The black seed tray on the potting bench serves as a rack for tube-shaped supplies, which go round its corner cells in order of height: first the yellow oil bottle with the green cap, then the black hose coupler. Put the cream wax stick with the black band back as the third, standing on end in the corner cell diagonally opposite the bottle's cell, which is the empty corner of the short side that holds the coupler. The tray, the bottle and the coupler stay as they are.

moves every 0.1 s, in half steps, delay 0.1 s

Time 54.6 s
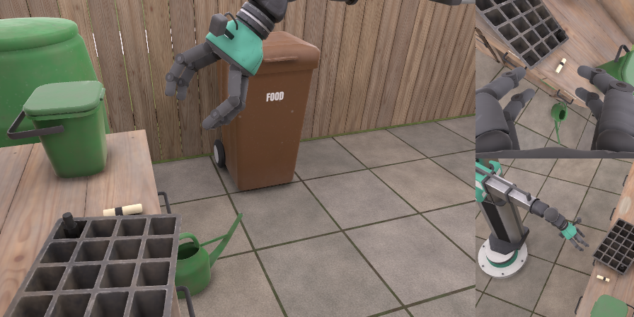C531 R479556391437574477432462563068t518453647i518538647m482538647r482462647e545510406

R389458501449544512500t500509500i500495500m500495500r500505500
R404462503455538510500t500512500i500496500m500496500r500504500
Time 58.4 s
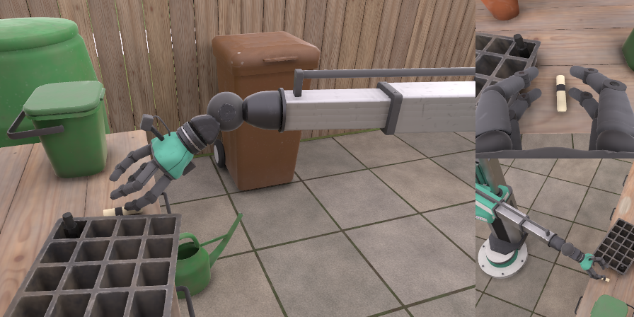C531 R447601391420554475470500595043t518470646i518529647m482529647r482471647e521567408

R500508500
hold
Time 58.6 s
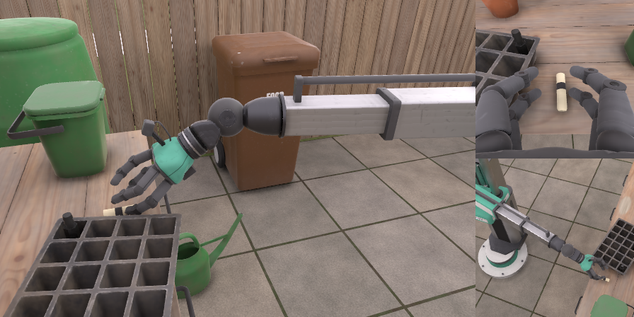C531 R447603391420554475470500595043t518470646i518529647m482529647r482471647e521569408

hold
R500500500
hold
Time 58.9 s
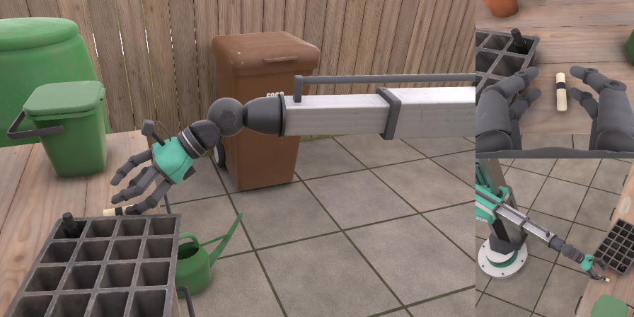C531 R447603391420554475470500595043t518470646i518529647m482529647r482471647e521569408

hold
R505500509
R510502518
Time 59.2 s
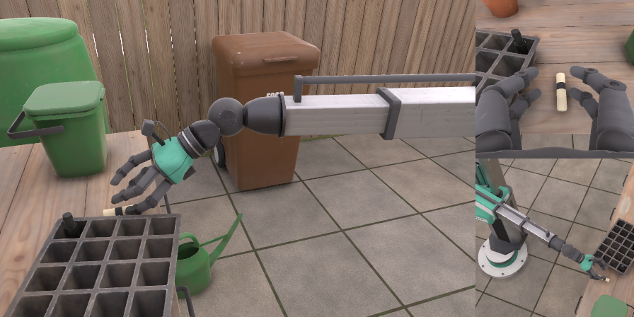C531 R447603392420554475470500595043t518470646i518529647m482529647r482471647e521569408

R510512518502500493500
R506526511504500486500
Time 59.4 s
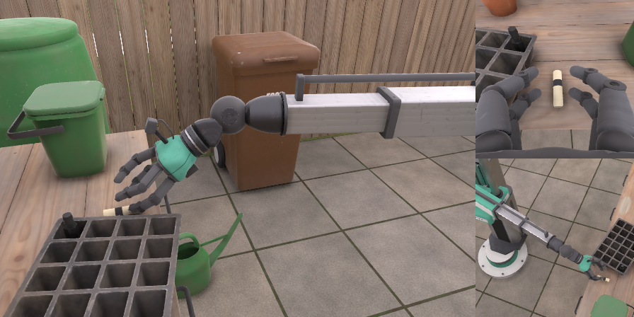C531 R448603394420555475470500595043t518470646i518529647m482529647r482471647e522569410

R500528506505502484500
R499524503504502486500
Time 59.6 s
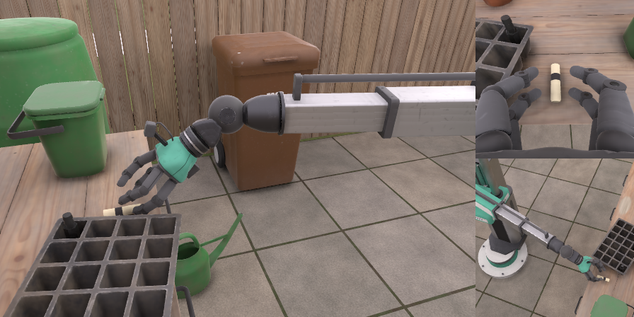C531 R448606395424560476470500595043t518470646i518529647m482529647r482471647e521569411

R497516499501500491500
R497508499501500496500
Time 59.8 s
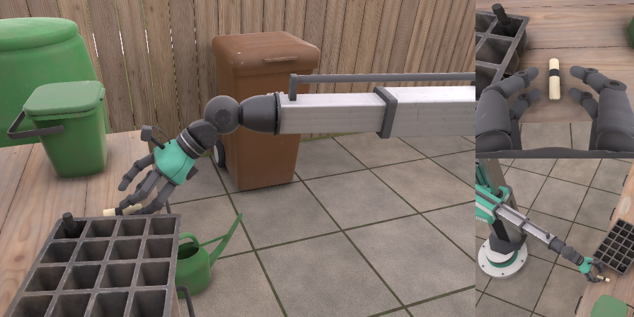C531 R448609395427564477471500596043t518470646i518529647m482529647r482471647e519569410

R500504500501500497500
hold
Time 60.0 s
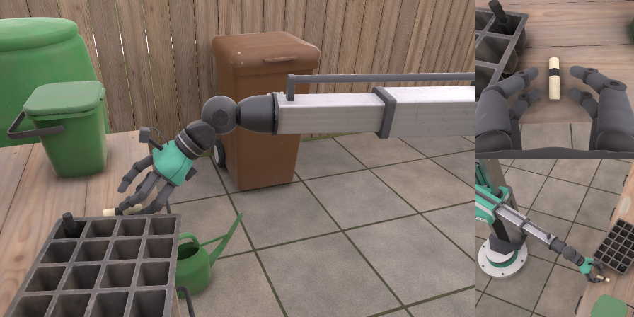C531 R448609395427565478471500596043t518470646i518529647m482529647r482471647e518569410

hold
Rt500494500i500507500m500495500r500505500
Rt500485500i500521501m500488500r500512500
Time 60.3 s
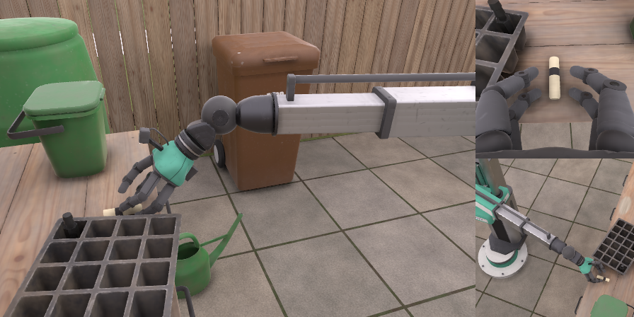C531 R448610395428565478471500596043t518470646i518529647m482529647r482471647e518569410

Rm500484497r500516497
Rt500491500i500521499m500484496r500516496
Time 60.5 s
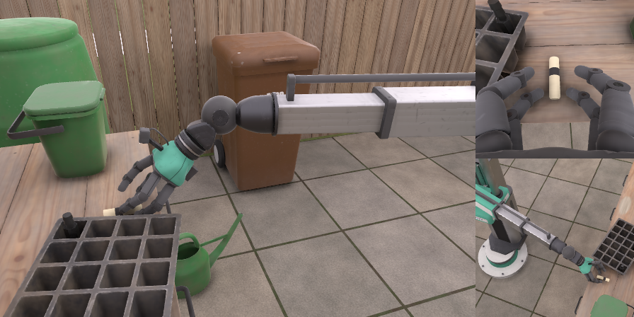C531 R448610395428565478471500596063t518461647i518541648m482523647r482477647e518569410

Ri500517498m500484495r500516495
Ri500513499m500485496r500515496
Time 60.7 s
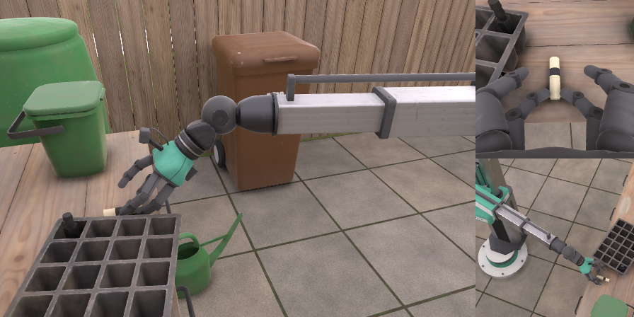C531 R448610395428565478471500596080t518456646i518552647m482515645r482485645e518569410

Ri500509499m500485495r500515495
Ri500507500
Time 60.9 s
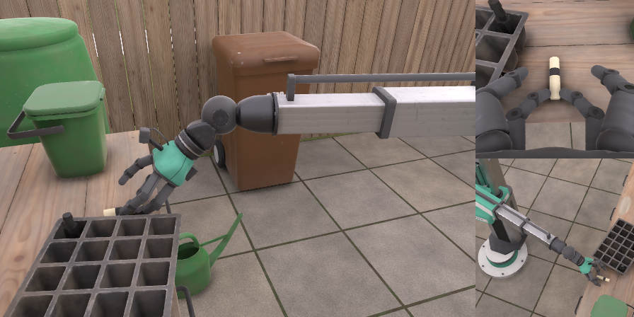C531 R448609395428565478471500596088t518456647i518560647m482514645r482487645e518569410

Ri500507500
Ri500506500
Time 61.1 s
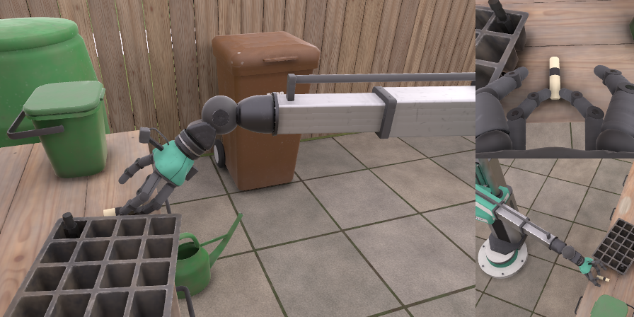C531 R448609395428565478471500596092t518456647i518564646m482514645r482487645e518569410

Ri500506499
Ri500507499
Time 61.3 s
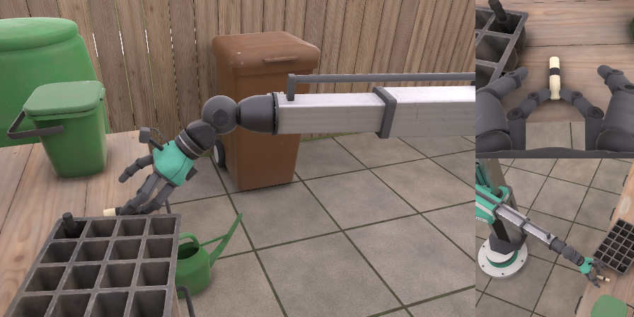C531 R448609395428565478471500596096t518456647i518568646m482514645r482487645e518569410

hold
R499494498e500492500
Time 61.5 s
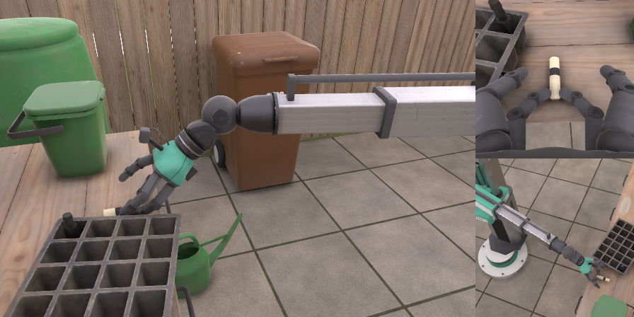C531 R448609395428565478471500596101t518456647i518573646m482514645r482487645e518569410

R499480498e500480500
R500462500e500466500
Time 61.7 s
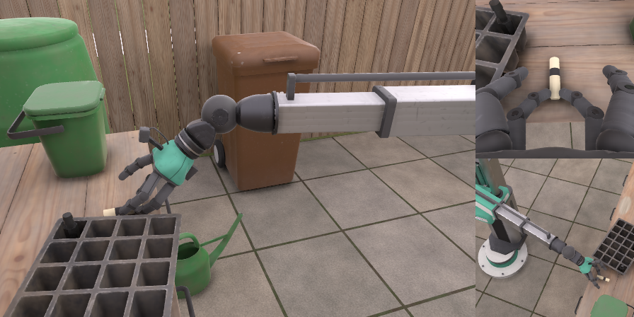C531 R448609395428565478470500596103t518456647i518575645m482513645r482487645e518569410

R500450500e503458501
R500442500e505456503
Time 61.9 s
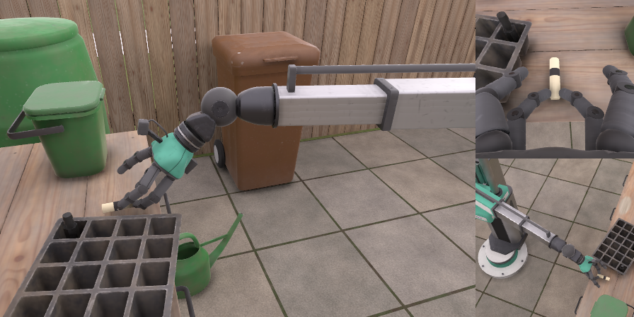C531 R448604395427565478471500596103t518456647i518575645m482513645r482487645e518565410

R500446500e505456503
R500450500e501458502
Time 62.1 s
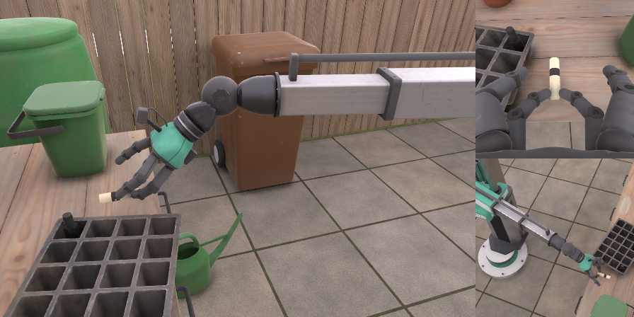C531 R448598395427564477470500596103t518456647i518575645m482513645r482487645e518560410

R498450501e501458502
R500450500e501458502
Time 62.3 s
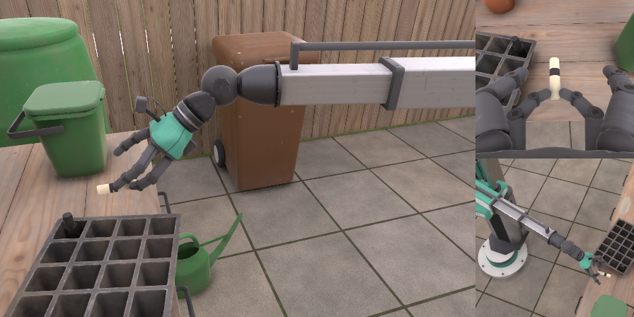C531 R448593395427564477470500596103t518456647i518575645m482513645r482487645e518555410

R500452500e501458502
R500452500e500458500
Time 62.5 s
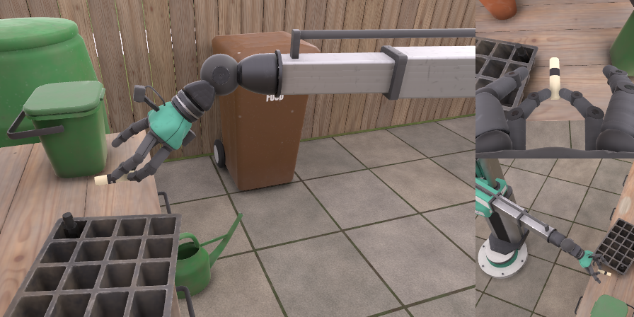C531 R448588395427564477470500596103t518456647i518575645m482513645r482487645e518550410

R500458500e498458501
R500472500e496466499
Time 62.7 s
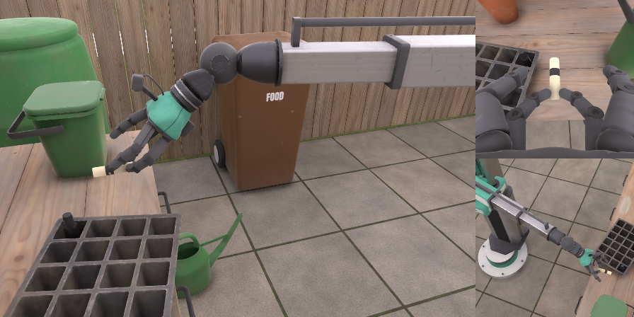C531 R448583395427564477471500596103t518456647i518575645m482513645r482487645e518545410

hold
R500500500
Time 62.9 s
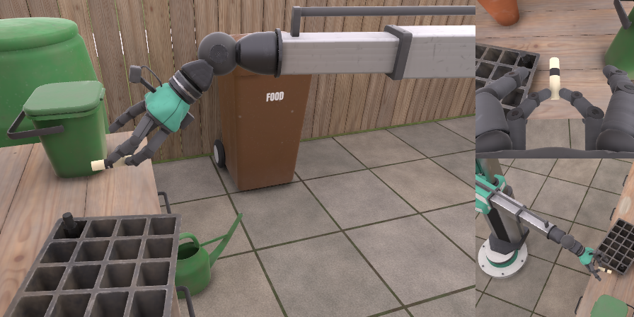C531 R448581395428565478471500596103t518456647i518575645m482513645r482487645e518541410

hold
hold
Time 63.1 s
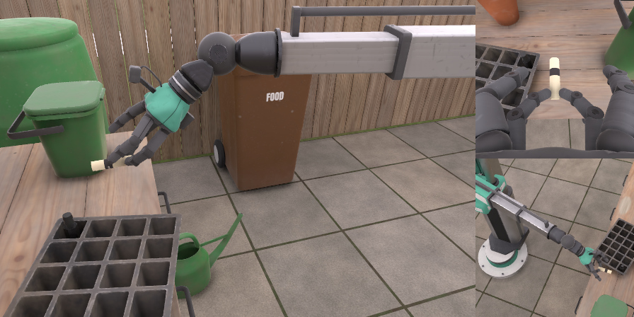C531 R448581395428565478471500596103t518456647i518575645m482513645r482487645e518541410

R500500500503498501500
R505500496509490503500
R510500493519482507500
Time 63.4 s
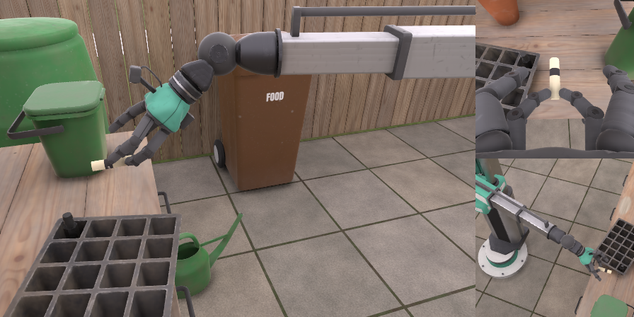C531 R448581395428565478470499595103t518456647i518575645m482513645r482487645e518541410

R515500487530472509500
R518500484540462513500
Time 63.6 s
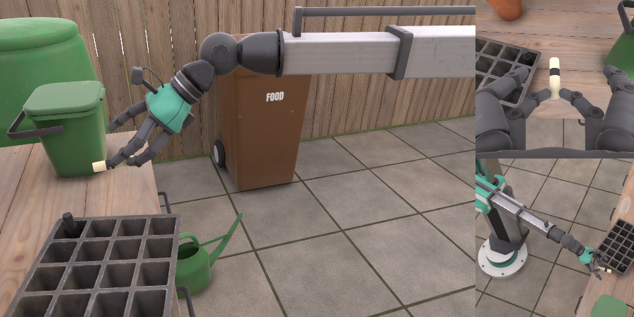C531 R449581394428565477464492593103t518456647i518575645m482513645r482487645e519541409

R520500483548454514500
R522500483553450517500
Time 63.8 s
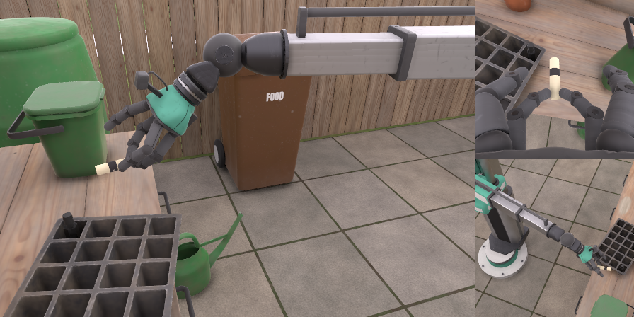C531 R451581392428565477452476584103t518456647i518575645m482513645r482487645e521541408

R523502480553448517500
R523502480555448516500
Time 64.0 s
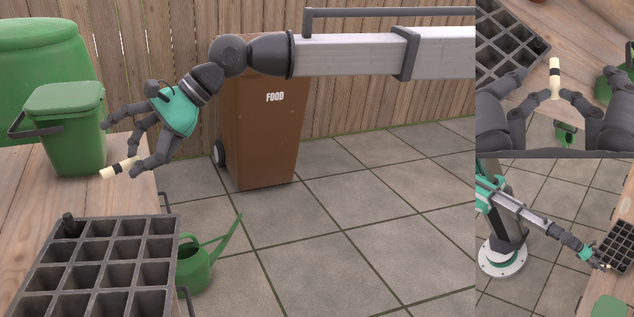C531 R454581390428565476439457567103t518456647i518575645m482513645r482487645e523541407

R523502480555448516500
R522502478553448517500
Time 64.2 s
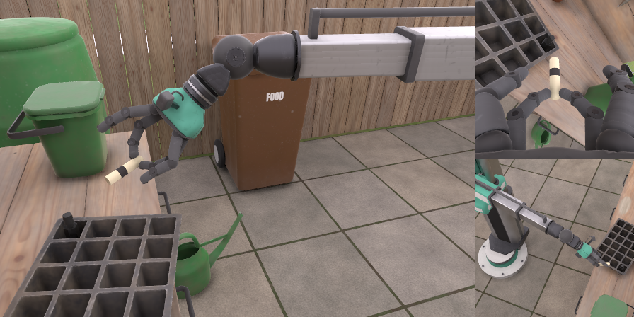C531 R456581388429566476431441543103t518456647i518575645m482513645r482487645e525541405

R523500480554448519500
R524500482554448519500
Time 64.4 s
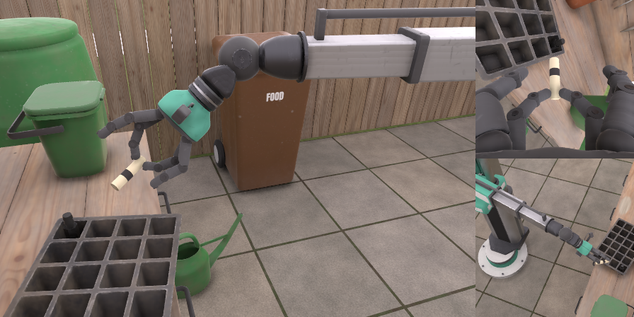C531 R459581386429566475430431516103t518456647i518575645m482513645r482487645e527541403

R526502481554448519500
R525502480554446519500
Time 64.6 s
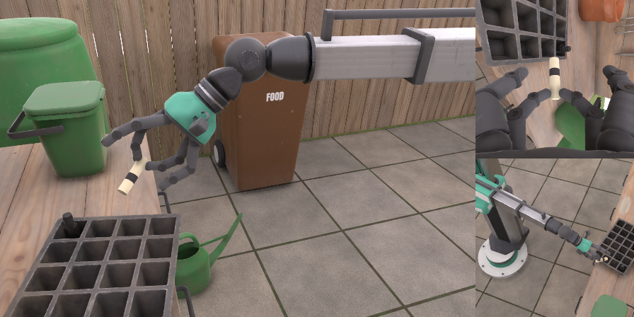C531 R462581384429566475435425487103t518456647i518575645m482513645r482487645e530541402

R523502480554446519500
R523502480553448517500
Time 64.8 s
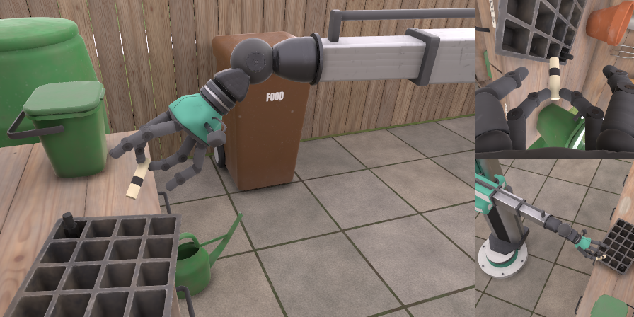C531 R464581381430566474446427459103t518456647i518575645m482513645r482487645e533541400

R521506481553448517500
R519508481555446514500
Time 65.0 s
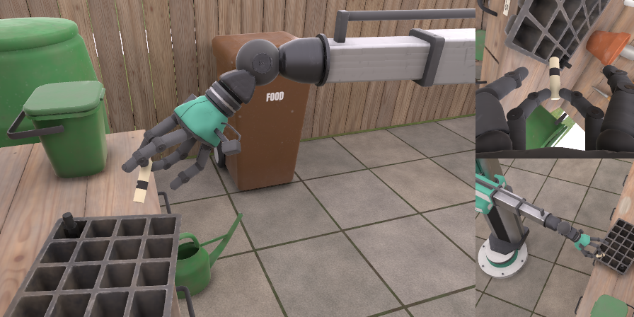C531 R467582379430567474462435435103t518456647i518575645m482513645r482487645e535541398

R517510482554446512500
R515512483554448510500
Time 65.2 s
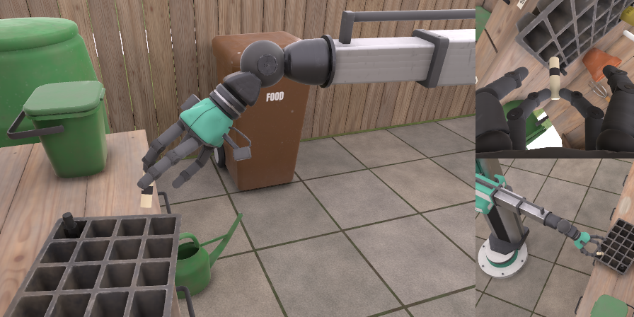C531 R469583377432568474481449416103t518456647i518575645m482513645r482487645e536541397

R512514484550452507500
R510514486544458505500
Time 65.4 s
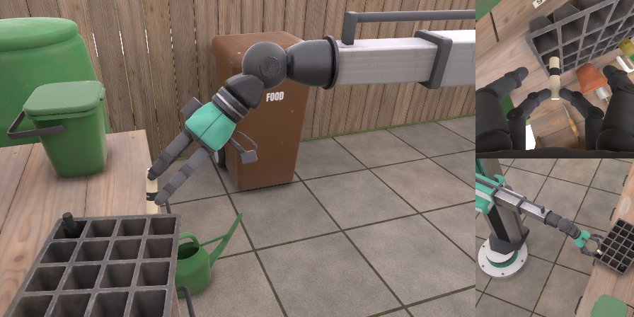C531 R471584375434571475501467406103t518456647i518575645m482513645r482487645e537541394

R507510489535466504500
R506508492528474502500
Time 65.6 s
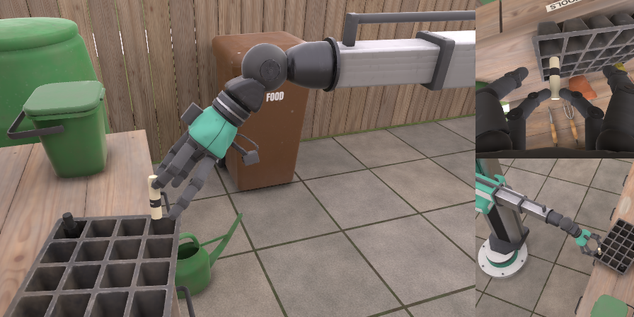C531 R472586374436573476517484403103t518456647i518575645m482513645r482487645e536541392

R503506495517482501500
R501504497511490501500
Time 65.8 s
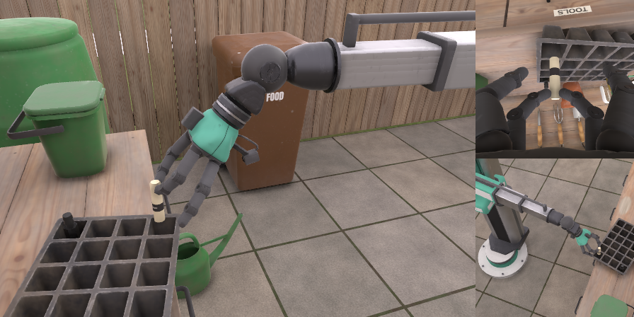C531 R473587373438575478528495404103t518456647i518575645m482513645r482487645e536541391

hold
hold
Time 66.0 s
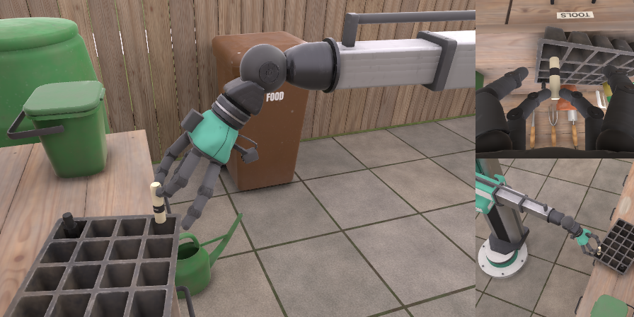C531 R473587373439576479532499405103t518456647i518575645m482513645r482487645e536540390

hold
R500506500e501506502
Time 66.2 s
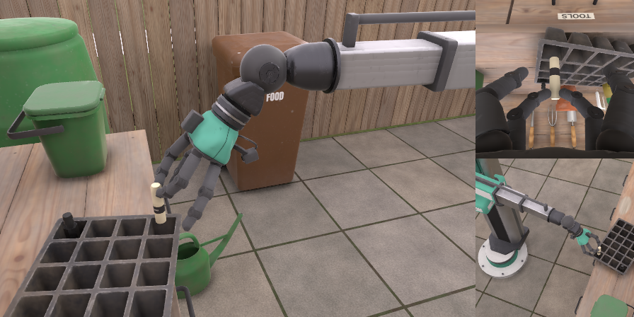C531 R473587373439576479532500405103t518456647i518575645m482513645r482487645e536540390

R500518500e501520502
R500534500e500532500
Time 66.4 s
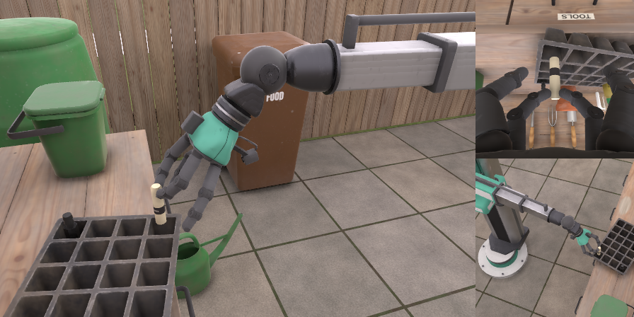C531 R473588373439576479532499405103t518456647i518575645m482513645r482487645e536541390

R500546500e497542499
R500552500e496544499
